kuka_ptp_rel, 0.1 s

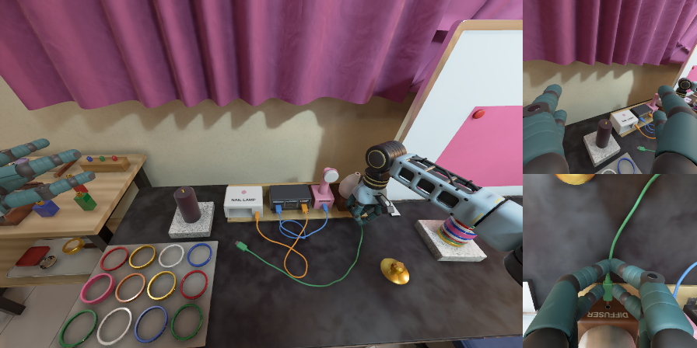R joints 72 46 -75 78 80 -93 -67, 531 -287 46, -9 0 -100, -13 99 1, 0, tips 18 -3 130, 19 5 132, -19 8 130, -19 -14 131. L joints -15 32 64 142 -80 69 -99, 385 340 360, 88 -48 -7, -46 -87 16, 112, tips 19 66 131, 19 -66 131, -19 -66 131, -19 66 131. Torso joints 548. Base. Camera 137 4 557, 75 3 -66, 4 -100 0

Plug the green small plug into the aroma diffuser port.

R: PTP_REL {A1 0.13, A2 -0.63, A3 -0.01, A4 -1.07, A5 -0.11, A6 0.01, A7 -0.44}
